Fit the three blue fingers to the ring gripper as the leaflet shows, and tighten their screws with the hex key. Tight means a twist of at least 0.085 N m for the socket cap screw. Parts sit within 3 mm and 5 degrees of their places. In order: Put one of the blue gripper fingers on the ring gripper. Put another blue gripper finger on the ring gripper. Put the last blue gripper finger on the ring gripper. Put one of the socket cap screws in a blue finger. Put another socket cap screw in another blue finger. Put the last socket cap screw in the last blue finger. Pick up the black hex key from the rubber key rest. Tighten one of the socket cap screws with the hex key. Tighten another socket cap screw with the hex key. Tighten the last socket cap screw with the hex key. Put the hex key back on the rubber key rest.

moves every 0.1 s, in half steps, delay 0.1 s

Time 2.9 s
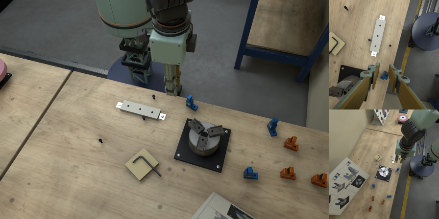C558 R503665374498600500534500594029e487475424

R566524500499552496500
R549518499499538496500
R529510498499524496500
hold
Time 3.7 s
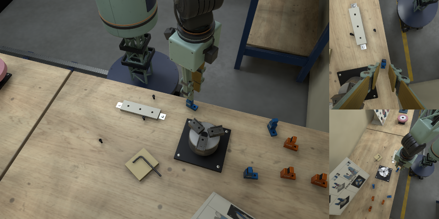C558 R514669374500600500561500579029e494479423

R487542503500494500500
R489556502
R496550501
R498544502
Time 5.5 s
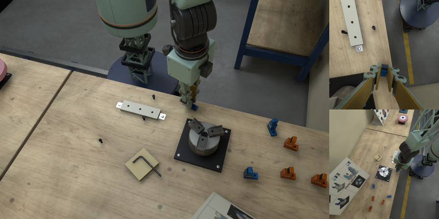C558 R512684375500600500559500581016e496488415

R501400486500504500500
R504400462500508500500
R510422428502514500500
R514448401502520500500
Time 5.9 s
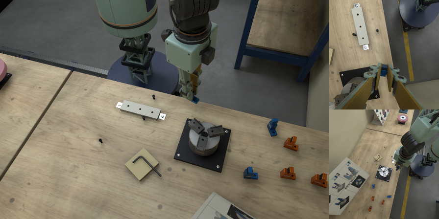C558 R512664370500600499562501578016e491477424

R515472387502522500500
R513480396500522500500
R511492423496516499500
R507502450494510499500
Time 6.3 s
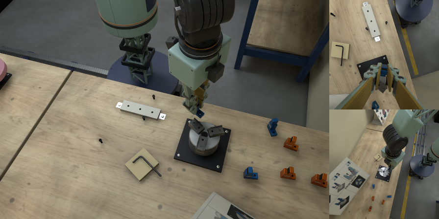C558 R515658349500600502573499568016e490483417

R503506476
hold
hold
hold
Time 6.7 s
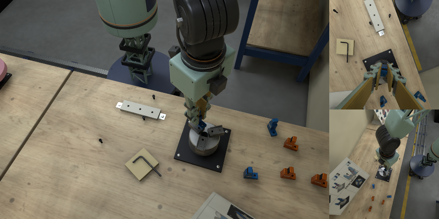C558 R515659344500600500575500566016e490484416

R493510503
R489520504
R491520504
R495514503
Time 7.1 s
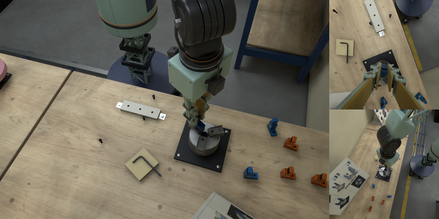C558 R514661345500600500575500566016e489485415

R500512502
R500516500
R500518500
hold
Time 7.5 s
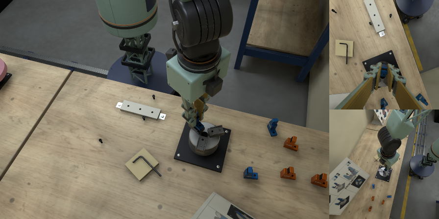C558 R514661345500600500575500566016e489485415

hold
R500508502
R500500500
R500492502
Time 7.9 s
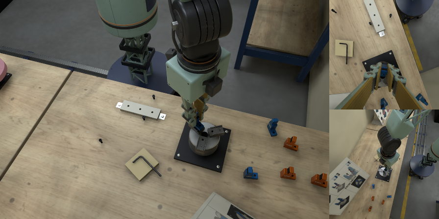C558 R513661345500600500575500566016e489485415

R500486500
R500488500
hold
hold
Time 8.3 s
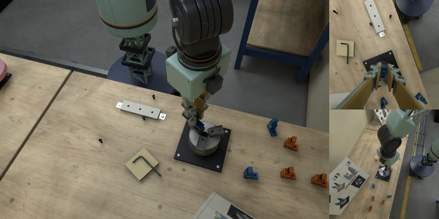C558 R513659345500600500575500566016e489484416

R500508502
R500514502
R500516502
R500512500
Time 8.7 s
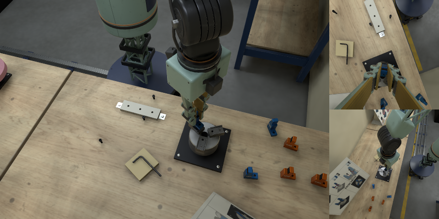C558 R513662345500600500575500566016e489485415

R500510500
R500510500
hold
hold
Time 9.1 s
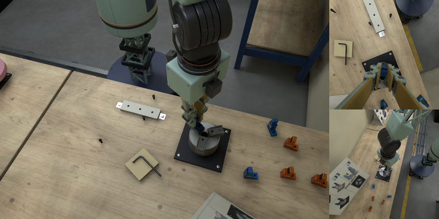C558 R513663345500600500575500566016e490486414

R500502500500500500515
R500500500500500500510
hold
hold
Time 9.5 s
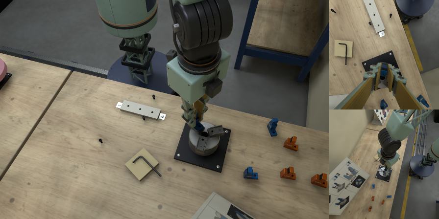C558 R513663345500600500575500566032e490486415

hold
hold
hold
hold
hold
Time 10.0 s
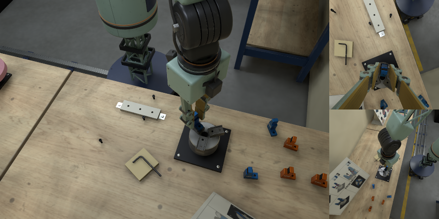C558 R513663345500600500575500566027e490486415

hold
R500466500
R500428500
R502394500500498500500
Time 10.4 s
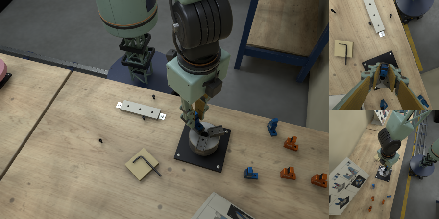C558 R513659345500600500575500566027e488482418

R508390502502490500503
R532416503502466500500
R556454504502440500500
R571502503502422502500
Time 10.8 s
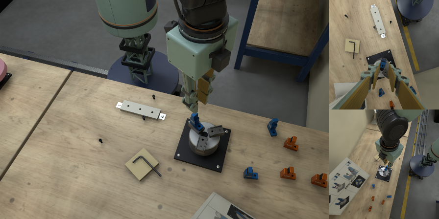C558 R517639346501600499564500577030e489473427

R575528504502414502500
R576540507500412500500
R577542505500414498500
R577540505500414498500
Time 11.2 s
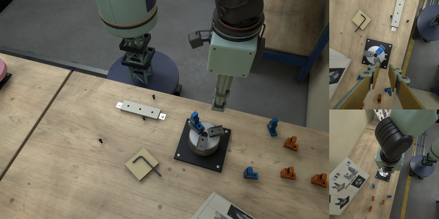C558 R533645347499600500508500600030e499480424

R577540505500414498500
R576540507498416498500
R574540506498416498500
R576540507499414496500
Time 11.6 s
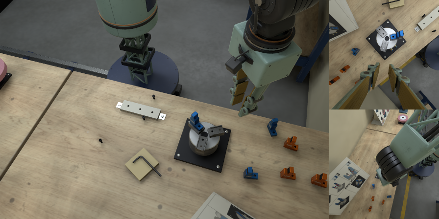C558 R549653348499600500448499585030e510488422

R577540505499414496500
R574540506498416498500
R574538506498416498500
R572538506500420498500
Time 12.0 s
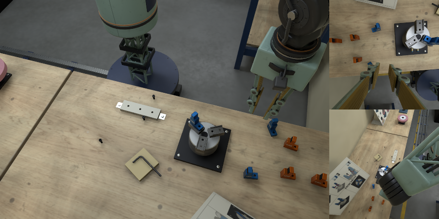C558 R565661349499600500408499539030e521496420

R565534504498426498500
R553528503499440496500
R536518502499460496500
R518508500499480496500
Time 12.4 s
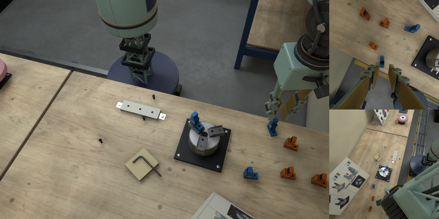C558 R577668349499600501400499490030e528503419

hold
hold
hold
R493520503
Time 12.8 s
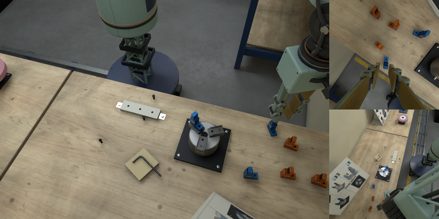C558 R578668349500600500401500485030e528503419

R487540503
R489554502
R496552499
R500546500
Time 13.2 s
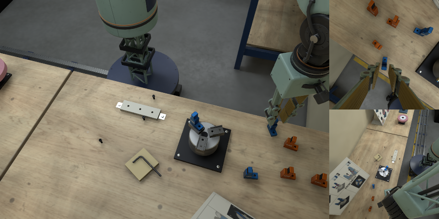C558 R577676350500600500401500485030e530508416

R500538500
R500520500
hold
hold
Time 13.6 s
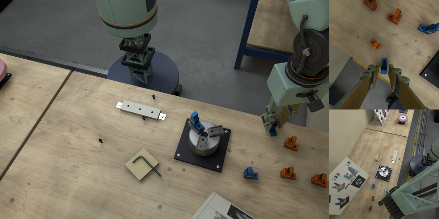C558 R577683350500600500401500485030e531511415

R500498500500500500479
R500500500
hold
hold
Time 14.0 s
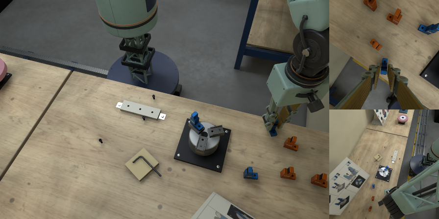C558 R577683350500600500401500485017e531511415

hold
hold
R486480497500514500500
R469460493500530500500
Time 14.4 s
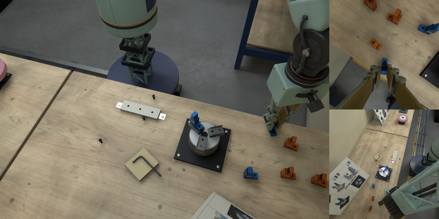C558 R576682349500600500401500489017e530510415

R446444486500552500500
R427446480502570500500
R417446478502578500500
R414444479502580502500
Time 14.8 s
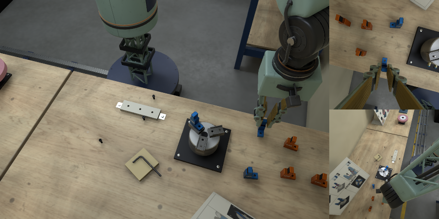C558 R562670346501600499406502534017e519500416

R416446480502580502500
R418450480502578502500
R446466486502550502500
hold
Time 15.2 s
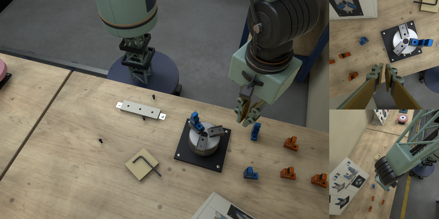C558 R546660343502600499435502576008e508491417

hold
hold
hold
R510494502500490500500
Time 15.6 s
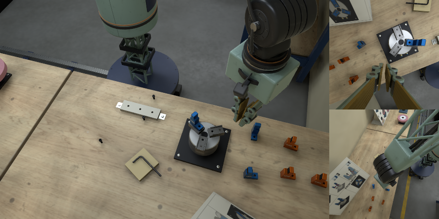C558 R546660342501600500435501576008e508492417

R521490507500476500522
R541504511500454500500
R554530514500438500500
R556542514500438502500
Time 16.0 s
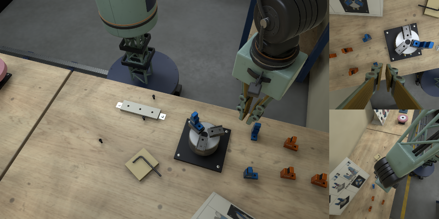C558 R554662344501600500416501554024e513494417

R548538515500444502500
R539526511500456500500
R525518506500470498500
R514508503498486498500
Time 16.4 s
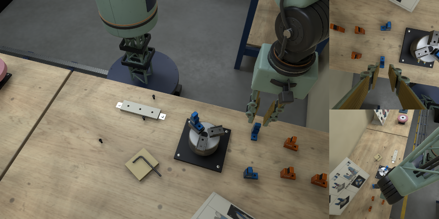C558 R562668346499600500403499524030e519499416

R505502503498496498500
hold
hold
R500520498
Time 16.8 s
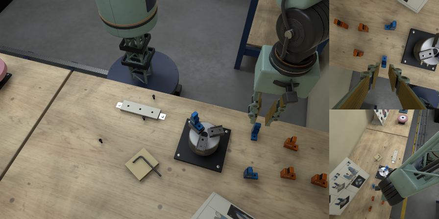C558 R563668347500600500402500522030e520499417

R501540496
R501556496
R500552500
R500544502
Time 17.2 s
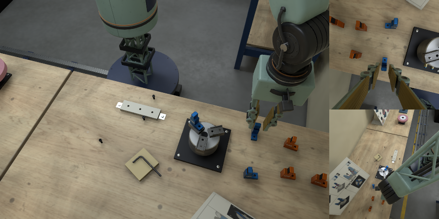C558 R563678346500600500403500522030e522505413

R500536500
R500520500
R500506500
hold
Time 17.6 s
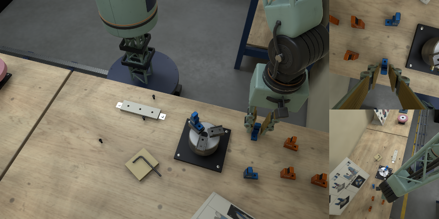C558 R563683346500600500403500522030e523508411

R500500500500500500479
hold
hold
hold
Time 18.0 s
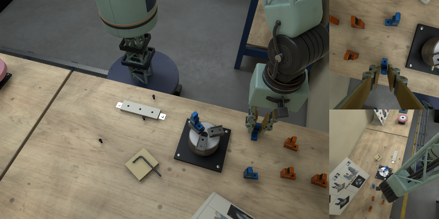C558 R563683346500600500403500522017e523508411

hold
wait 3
R500464500
R498428500500504500500
R484396497500516500500
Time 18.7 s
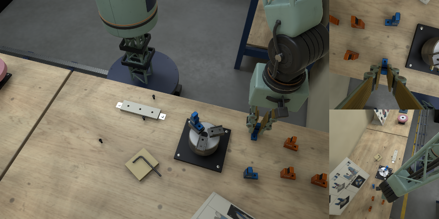C558 R563679346500600500403500523017e521503414

R469400493502532500500
R443426488502556500500
R426456482502576500500
R415480477502586500500
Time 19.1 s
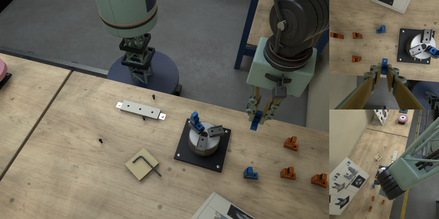C558 R555660344501600499414501551017e512492418

R415484477502586500500
R420484482502582500500
R426486484502574502500
R446494486502556502500
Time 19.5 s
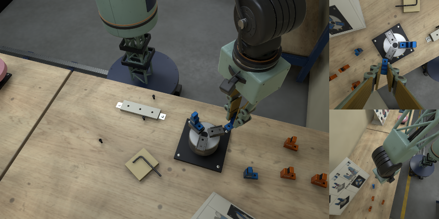C558 R538657340502600500459501591017e501488416

R465502490501536504500
R484506497499518504500
hold
hold
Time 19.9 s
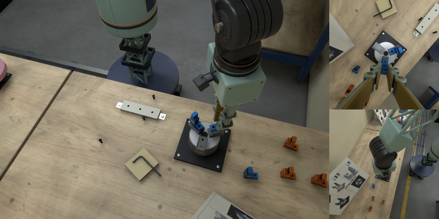C558 R531657339500600500481500598017e499488415

R500500500
R500502500
R500510500
R500520500500498500500
